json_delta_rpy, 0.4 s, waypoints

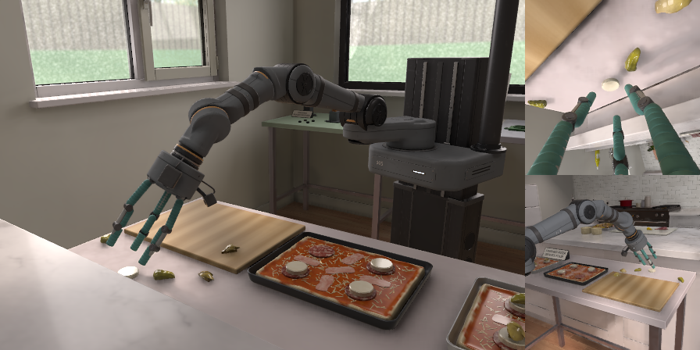R 886 -30 59, 61 -6 -79, -31 90 -31, 67. Base. Camera 1102 749 421, -54 -79 -28, -82 57 -2

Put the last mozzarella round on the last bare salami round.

{"arm": {"position": {"x": 22.8, "y": -3.0, "z": -33.6}, "rotation": {"roll": 0.0, "pitch": 1.1, "yaw": -0.1}}, "base": {"forward": 0.0, "left": 0.1, "turn_left": 0.0}}
